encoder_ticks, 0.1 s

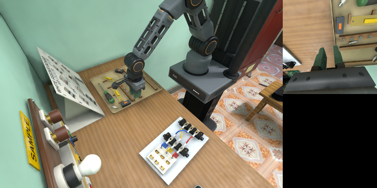R joints 4 28 110 1 42 -5, 490 -28 905, 0 1 -100, 1 -100 -1, 22. Torso joints 498. Base. Camera 796 447 1484, -41 -56 -72, -81 58 0
2093,2371,3300,2056,2522,1988,22,498,0,0,2048

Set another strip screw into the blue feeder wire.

2173,2391,3284,2047,2517,1925,22,498,0,0,2048
